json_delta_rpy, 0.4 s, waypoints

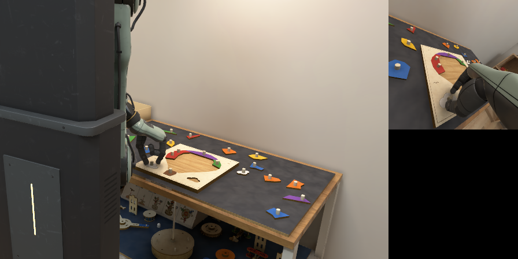R 435 60 45, 4 -4 -100, 55 -84 5, 10, tips 19 34 148, 21 76 151, 9 51 85, -13 49 77. Base. Camera -655 -477 579, 89 32 -32, 36 -93 8

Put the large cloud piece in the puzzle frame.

{"arm": {"position": {"x": -0.2, "y": 0.0, "z": 11.0}, "thumb": {"thumb_x": -0.1, "thumb_y": 0.7, "thumb_z": 0.0}, "index": {"index_x": -0.1, "index_y": 0.0, "index_z": 0.0}, "middle": {"middle_x": -0.1, "middle_y": 1.1, "middle_z": 3.4}, "ring": {"ring_x": 0.0, "ring_y": -0.5, "ring_z": 1.2}}}
